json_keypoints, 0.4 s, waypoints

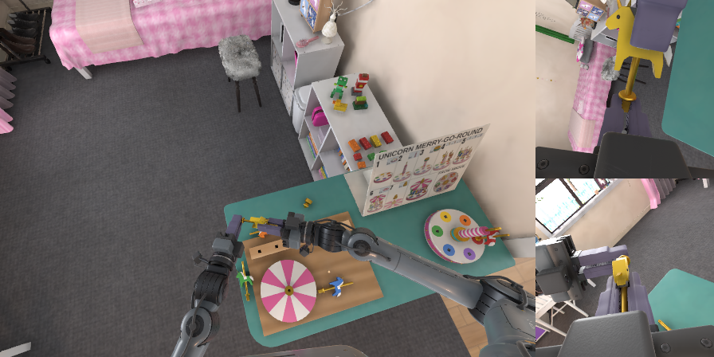R 329 -1 195, 30 93 -24, 85 -37 -37, 12. L 353 78 182, 87 -30 -38, -43 -9 -90, 9. Base. Head -6 69. Camera 216 -5 880, 36 -4 -93, -10 -100 0
{"right": {"points": [293.6, -112.3, 223.0, 315.5, 4.6, 200.7, 343.0, -7.2, 188.9]}, "left": {"points": [247.9, 114.2, 227.9, 346.6, 76.6, 169.1, 358.8, 79.2, 195.1]}, "base": [0.0, 0.0, 0.000], "head": [-0.098, 1.200]}

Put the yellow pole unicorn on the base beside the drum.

{"right": {"points": [293.5, -112.3, 223.2, 320.7, 2.4, 198.5, 337.7, -5.0, 191.2]}, "left": {"points": [247.9, 114.4, 227.7, 342.1, 75.6, 159.7, 363.4, 80.3, 204.8]}}
